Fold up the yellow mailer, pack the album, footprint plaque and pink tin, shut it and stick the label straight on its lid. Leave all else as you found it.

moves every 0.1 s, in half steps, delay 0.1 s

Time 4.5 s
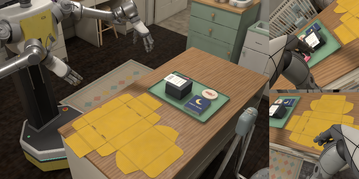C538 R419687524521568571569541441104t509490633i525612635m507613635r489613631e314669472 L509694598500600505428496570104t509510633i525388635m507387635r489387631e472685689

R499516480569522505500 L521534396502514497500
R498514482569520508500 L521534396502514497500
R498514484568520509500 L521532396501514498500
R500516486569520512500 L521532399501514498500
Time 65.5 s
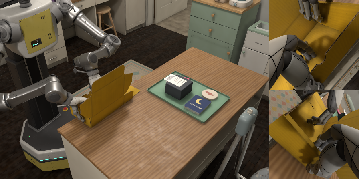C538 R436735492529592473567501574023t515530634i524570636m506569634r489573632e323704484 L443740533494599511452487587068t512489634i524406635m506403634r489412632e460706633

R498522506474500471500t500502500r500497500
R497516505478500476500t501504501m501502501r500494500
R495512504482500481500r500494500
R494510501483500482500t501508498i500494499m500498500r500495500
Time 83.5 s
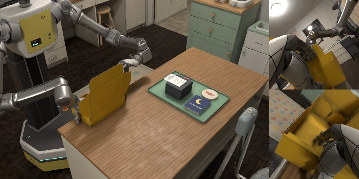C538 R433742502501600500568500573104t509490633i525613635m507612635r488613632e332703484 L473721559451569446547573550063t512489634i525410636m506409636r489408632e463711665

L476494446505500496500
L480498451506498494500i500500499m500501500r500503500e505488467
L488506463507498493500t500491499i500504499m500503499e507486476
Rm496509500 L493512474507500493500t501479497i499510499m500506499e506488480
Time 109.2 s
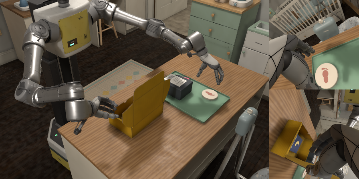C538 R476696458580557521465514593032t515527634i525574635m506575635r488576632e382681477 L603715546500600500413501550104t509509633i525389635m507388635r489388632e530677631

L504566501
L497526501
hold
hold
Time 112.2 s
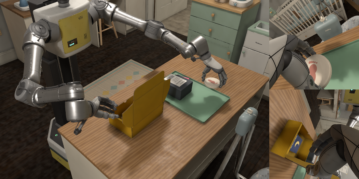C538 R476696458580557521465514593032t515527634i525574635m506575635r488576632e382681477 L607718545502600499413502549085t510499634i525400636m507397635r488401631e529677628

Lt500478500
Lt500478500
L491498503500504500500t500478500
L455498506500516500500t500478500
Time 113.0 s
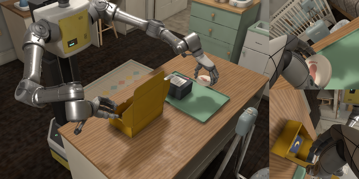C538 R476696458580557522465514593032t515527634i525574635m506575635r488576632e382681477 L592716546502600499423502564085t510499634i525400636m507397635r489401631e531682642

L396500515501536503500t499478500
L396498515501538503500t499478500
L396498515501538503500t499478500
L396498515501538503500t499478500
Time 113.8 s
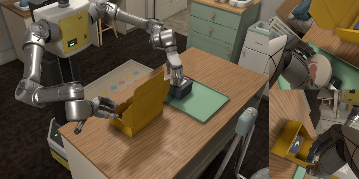C538 R476696458580557522465514593032t515527634i525574635m506575635r488576632e382681477 L549716551501600498467502594085t510499634i525400636m507397635r489401631e531689661

L418498443502538501500t499478500
L425498429500536500500t499478500
L427498425499536502500t499478500
L432498426499536502500t499478500
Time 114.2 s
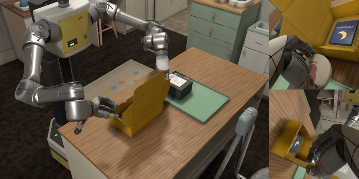C538 R476696458580557521465514593032t515527634i525574635m506575635r488576632e382681477 L529717537500600499498501600085t510499634i525400636m507397635r489401631e530689647

L433496427500536500500t499478500
L432496426498526499500t499478500e480486417
L432496426497514501500t499478500
L432496429499506502500t499478500
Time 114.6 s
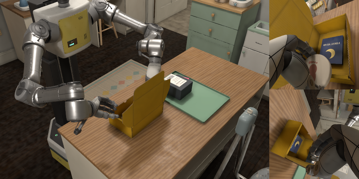C538 R476696458580557521465514593032t515527634i525574635m506575635r488576632e382681477 L517717522500600499519501598085t510499634i525400636m507397635r489401631e528686633

L434502430t499478500
L439520436t499478500
L449546447t498478500
L472572470t498478500
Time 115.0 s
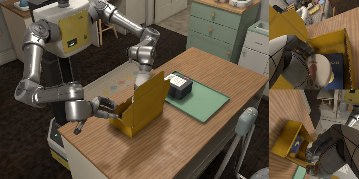C538 R476696458580557521465514593032t515527634i525574635m506575635r488576632e382681477 L503719506499600499522501598085t510499634i525400636m507397635r489401631e521686617

L491586492t498478500
L501570503t498478500
L499542504t498478499
L499518504t498478499
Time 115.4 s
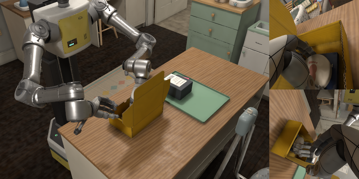C538 R476696458580557521465514593032t515527634i525574635m506575635r488576632e382681477 L499734502499600499522501598085t510499634i525400636m507397635r489401631e515695614

L499508504498500499500t499484500i499508500m500506500r500503500
Lt499494501i500503500m500502500r500501500
L501500503t500500501i500499500m500499500r500499500
L501500503
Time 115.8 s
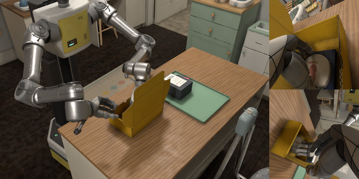C538 R476696458580557521465514593032t515527634i525574635m506575635r488576632e382681477 L499738502500600498522502598086t510500633i525400636m507397635r489401631e514696615

Lt500499500i500499500m500499500r500498500
Lt500501500i500499500m500499500
Lt500503500i500497500m500497500r500497500
Lt499507500i500493500m500492500r500492500
Lt499508499i500493500m500491500r500491500
Lt499506498m499492500r500493500
L498482503t500498500i499504500m499504500r500502500
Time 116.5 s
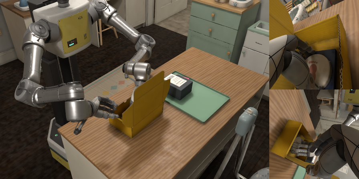C538 R476696458580557521465514593032t515527634i525574635m506575635r488576632e382681477 L499738502500600498521502598102t509508634i525391636m507389635r489392631e514696614

L498442503t501494501i499504500m500506500
L504408508500496500500i500503499
L516400520500490500500t500496501i500499500m500501500
L529418539500482500500t500489501i500504501m500503500
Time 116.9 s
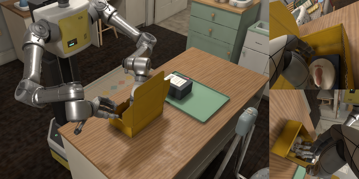C538 R476696458580557522465514593032t515527634i525574635m506575635r488576632e382681477 L499727502500600498520502598095t510505634i525394636m507392635r489394631e517692614

L548452561500472500500t500501500i500501500m500501500
L563478575500466500500t499496500i500504500m500502500e532504567
L568496581502464501500t499505499i500498499e531506573
L568500581502462501500
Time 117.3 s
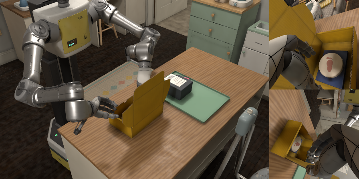C538 R476696458580557522465514593032t515527634i525574635m506575635r488576632e382681477 L511715516500600498498502600088t510500635i525397636m507394635r489394631e525689629

L568502581500462500500
L568502581500462500500
L568502581502462501500
L568502581503464499500
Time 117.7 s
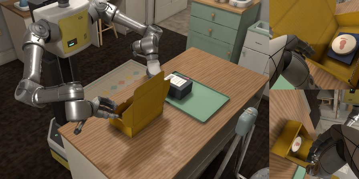C538 R476696458580557522465514593032t515527634i525574635m506575635r488576632e382681477 L523716531500600497473503596093t510503634i525395635m507394635r489394631e528692641

L569502580501464498500
L569500580500462500500
L569498580502462501500
L571496578503464499500
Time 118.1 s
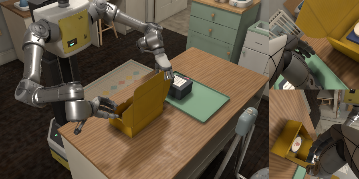C538 R476696458580557522465514593032t515527634i525574635m506575635r488576632e382681477 L538716548501600497448503585093t510503634i525395635m507394635r489394631e529693656

L573494578501464498500
L574494576501462498500e502490547
L573494575500462500500e503486543
L570496575500464500500
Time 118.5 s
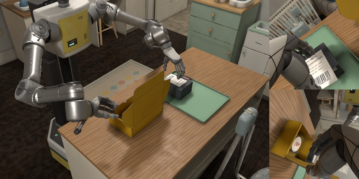C538 R476696458580557521465514593032t515527634i525574635m506575635r488576632e382681477 L554715564501600498426502567093t510503634i525395635m507394635r489394631e530692668

L568506574501468498500
L561528564501474498500
L538562540
L515574517
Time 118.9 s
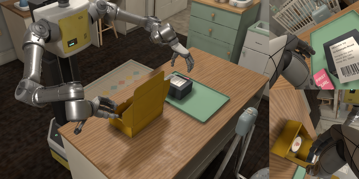C538 R476696458580557521465514593032t515527634i525574635m506575635r488576632e382681477 L569718580502600498412502548093t510503634i525395635m507394635r489394631e529692678

L501546506
hold
hold
L497498501500498500500
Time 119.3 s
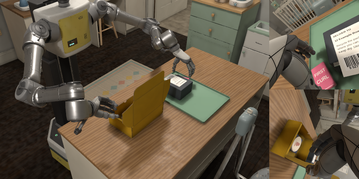C538 R476696458580557521465514593032t515527634i525574635m506575635r488576632e382681477 L571728582502600499412502547093t510503634i525395635m507395635r489394631e526696680

hold
hold
hold
hold
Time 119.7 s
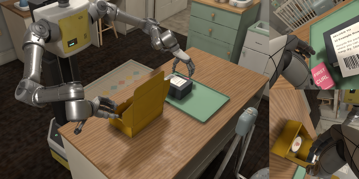C538 R476696458580557521465514593032t515527634i525574635m506575635r488576632e382681477 L571728582502600499411502546093t510503634i525395635m507395635r489394631e526697680

L499496502
hold
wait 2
L499534497500498500500
L501566496500494500500
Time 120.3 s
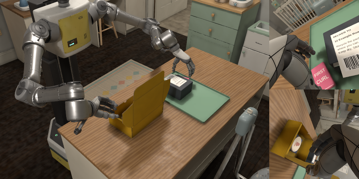C538 R476696458580557521465514593032t515527634i525574635m506575635r488576632e382681477 L571728582502600499411502546093t510503634i525395635m507395635r489394631e526696680

L498566499
L497542501e493516496
L497520501
L498510503t500499500i500503500m500502500r500502500
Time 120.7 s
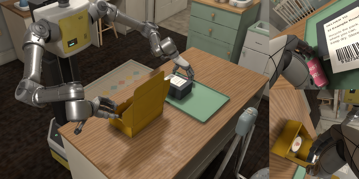C538 R477696458580557521465514593032t515527634i525574635m506575635r488576632e382681477 L571740581502600499410502544093t510504634i525395635m507395635r489394631e524702679

Lt501496500i500506500m500506500r500505500
L499502502t501493500i500509500m500509500r500508500
Lt502491500i500506500m500505500r500505500
Lt501496500i500506500m500505500r500505500
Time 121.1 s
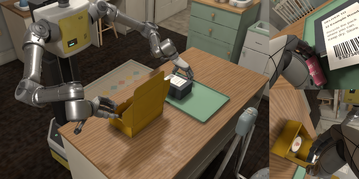C538 R476696458580557521465514593032t515527634i525574635m506575635r488576632e382681477 L571741581502600499410502544081t510500634i525403635m506402635r489400631e524703679

Lt501495500m500504500r500505500
Lt500493500i500505500m500502500r500507500
Lt501484501i500508501m500503500
L499496502t501477500i499511500m500504500r500502500
L499488502t501477500r500502500
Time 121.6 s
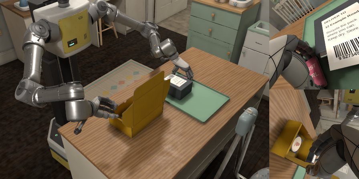C538 R476696458580557521465514593032t515527634i525574635m506575635r488576632e382681477 L571741581501600499410502544076t511497634i525406636m506405635r489405631e524703679

L499474502t501477499i499512499m500506499r500503500
L499454502t501478499
L499438502t501478499
L499430502t501478499m500506500
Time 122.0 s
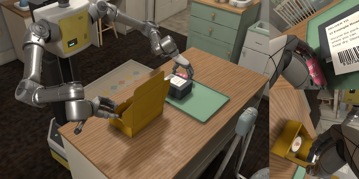C538 R476696458580557521465514593032t515527634i525574635m506575635r488576632e382681477 L571735581502600499410502544075t511496634i525406635m506405635r489404631e525701679

L499428502t501478499
L497430501t501478499
L499434502t501478499
L499458502t500478499
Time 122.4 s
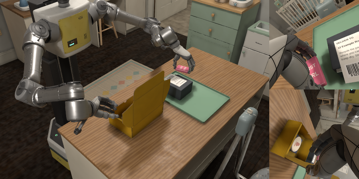C538 R476696458580557521465514593032t515527634i525574635m506575635r488576632e382681477 L571720581502600499410502544075t511496634i525406635m507405635r489404631e528694678

Lt500478499
Lt500478499
Lt500478499
L495498497500502500500t500478499
L467498473500512500500t500478499e503498481
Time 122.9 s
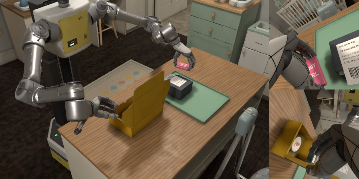C538 R476696458580557521465514593032t515527634i525574635m506575635r488576632e382681477 L571716581502600499410502544075t511496634i525406635m507405635r489404631e529692677

L440498446500524500500t500478499
L429498434500528500500t500478499
L426498431500530500500t500478499
L426498431500530500500t500478499
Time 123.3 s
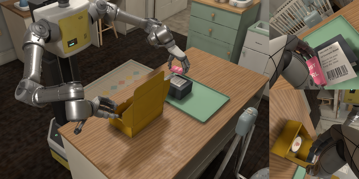C538 R476696458580557521465514593032t515527634i525574635m506575635r488576632e382681477 L557716567502600499421502561075t511496634i525406635m507405635r489404631e529693669

L428498431500530500500t500478499i500512500
L429498429499530502500t500478499
L432498429499530502500t500478499e497500443
L432498429497530501500t500478499e497496440
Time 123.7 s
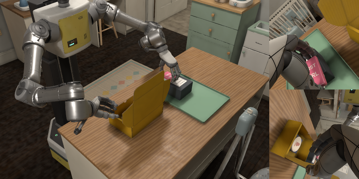C538 R476696458580557521465514593032t515527634i525574635m506575635r488576632e382681477 L544717553501600499434501575075t511496634i525405635m507405635r489404631e529694660

L432498429498530499500t500478499
L432498429500530500500t500478499
L432496429499530502500t500478499
L434498430499530502500t500478499
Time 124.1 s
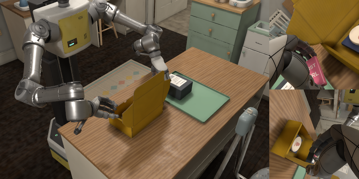C538 R476696458580557521465514593032t515527634i525574635m506575635r488576632e382681477 L529716537501600499453501588075t511496634i525405635m507405635r489404631e528693646

L434498430497530501500t500478499
L434496430497520501500t500478499
L432498429498510499500t500478499
L432498429t500478499
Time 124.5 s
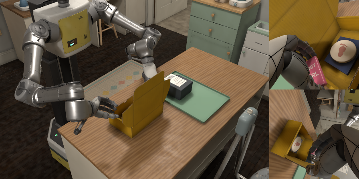C538 R476696458580557521465514593032t515527634i525574635m506575635r488576632e382681477 L513717519501600499470502595075t511496634i525405635m507405635r489404631e523692627

L432500429t500478499
L434510432t500478499e459498427
L442526440t500478499e459504439
L462556463t500478499e464524467
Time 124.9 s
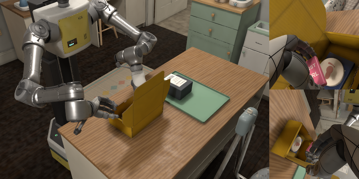C538 R476696458580557521465514593032t515527634i525574635m506575635r488576632e382681477 L500719503501600499470502595075t511496634i525405635m507405635r489404631e515692611

L483578486t500478499
L497566501499500502500t500478499i499513500
L501540503t500478499
L501518503t500478499
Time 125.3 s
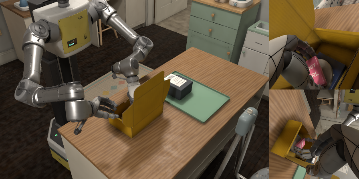C538 R476696458580557521465514593032t515527634i525574635m506575635r488576632e382681477 L497732501500600499470501595075t511496634i525406635m507405635r489404631e511698611

L499510504t500483500i499509500m500504500r500503500
L499504504t500494500i500503500m500501500r500501500
L501502503t500501500i500499500m500499500r500499500
hold
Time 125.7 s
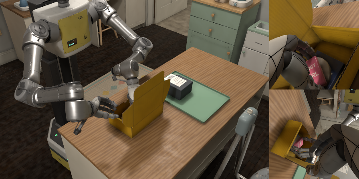C538 R476696458580557521465514593032t515527634i525574635m506575635r488576632e382681477 L497734501500600498470502595077t511498634i525405635m507404635r489404631e510700611

Li500499500m500499500r500499500
Lt500500501i500499500m500499500r500498500
Lt500502500i500497500m500497500r500497500
Lt499506500i500492500m500493500r500493500
Lm500493500r500493500
Lt500502500
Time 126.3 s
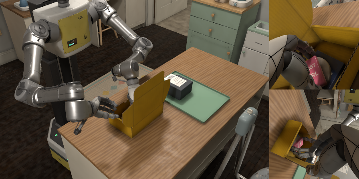C538 R476696458580557521465514593032t515527634i525574635m506575635r488576632e382681477 L497735501500600498470502595088t510503634i525398635m507398635r489398631e510700611

L501496506
hold
hold
hold
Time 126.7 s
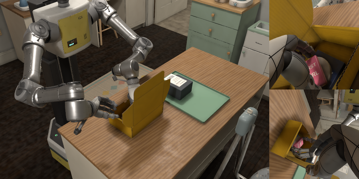C538 R476696458580557521465514593032t515527634i525574635m506575635r488576632e382681477 L498734501500600498470502595091t510503634i525396635m507395635r489395631e510700612

L499460502
L499420502i500502500m500502500r500502500
L503400507497500501500t501496500i500506500m500505500r500505500
L509400516494502506500t501493500i500509500m500508500r500509500
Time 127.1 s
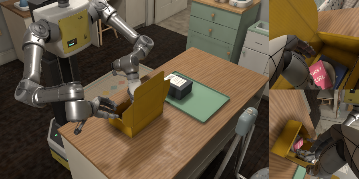C538 R476696458580557521465514593032t515527634i525574635m506575635r488576632e382681477 L498724501500600498470502595090t510503634i525397635m507396635r489396631e512696611

L524412533481506521500t502490500i500510500m500510500r500510500e538486544
L542428552468510534500t502490500i500510500m500511500r500511500e545516588
L555442565462510539500t502490500i500510500m500511500r500510500
L559450570461510541500t502490500i500511500m500511500r500510500
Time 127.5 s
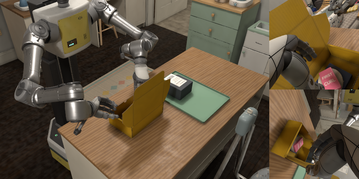C538 R476696458580557522465514593032t515527634i525574635m506575635r488576632e382681477 L503706508483597482474514595065t512491634i525410635m507409635r489409631e519693620

L559456570460512543500t502490500i500505500m500505500r500506500
L558458568460512543500t501492500i500505500m500505500r500505500
L558458568460512543500t500497500i500503500m500504500r500504500
L562460565460512543500t500501500i499500500m500501500
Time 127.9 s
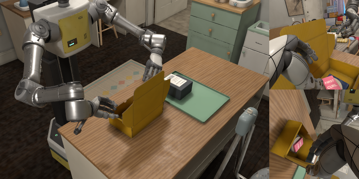C538 R476696458580557521465514593032t515527634i525574635m506575635r488576632e382681477 L514696521454578458475534591045t514480634i525419635m507418635r489417631e523702643

L569460551460510543500t500493499i499504499m500502499r500502500
L573462527460510543500t500499500i500501500m500501500
L572474485460510543500t500497500i500502500
L566486448462510539500t500491499i500505500m500504500
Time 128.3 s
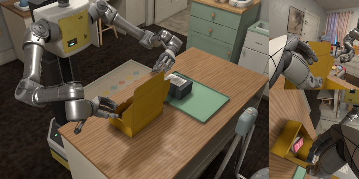C538 R476696458580557521465514593032t515527634i525574635m506575635r488576632e382681477 L530685527429541443467553578040t514477634i525421635m507420635r489420631e520709648

L555494424471508529500t500501500i501500500m500501500
L545496422483504518500i500498500m500499500
L525496452m500498500
L506496487499500502500
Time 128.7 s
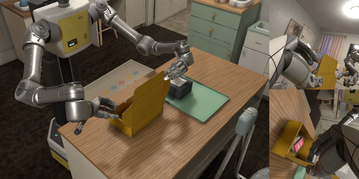C538 R477696458580557521465514593032t515527634i525574635m506575635r488576632e382681477 L539684513421520442462559572039t514477634i525421635m507421635r489420631e516706629

hold
hold
hold
hold
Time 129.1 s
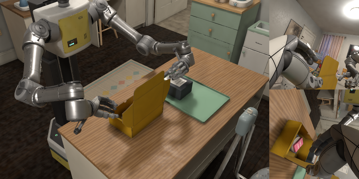C538 R476696458580557521465514593032t515527634i525574635m506575635r488576632e382681477 L539684513421520442462559571041t514478634i524421635m507421635r489420631e516704627

L497500501
hold
hold
hold
Le506490499
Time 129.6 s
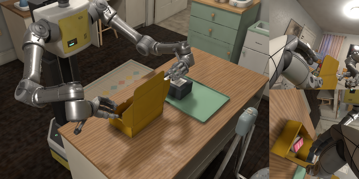C538 R476696458580557521465514593032t515527634i525574635m506575635r488576632e382681477 L539684512421521442462559572041t514478634i524421635m507421635r489420631e516705626

Le518478509
Le528468516
Le528464516
Le524464511
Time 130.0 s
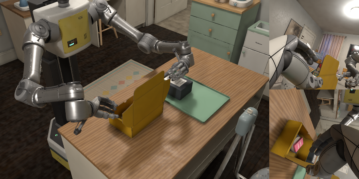C538 R476696458580557521465514593032t515527634i525574635m506575635r488576632e382681477 L539684512422521442462559572041t514478634i524421635m507421635r489420631e521700631

L501498503
hold
hold
hold
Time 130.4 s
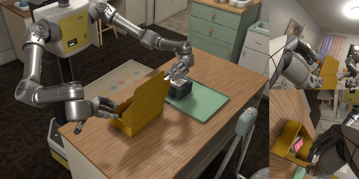C538 R476696458580557521465514593032t515527634i525574635m506575635r488576632e382681477 L539684512422521442462559572041t514478634i524421635m507421635r489420631e522697632

L480496487
L462496467498500499500
L454496457e489496466
L457496460496500495500
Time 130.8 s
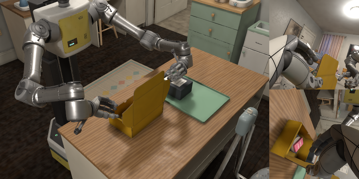C538 R476696458580557521465514593032t515527634i525574635m506575635r488576632e382681477 L536684509421521442462559571041t514478634i524421635m507421635r489420631e521698629

L474492478480500480500
L489488498465500462500
L492488512458500455500
L485490519456500454500
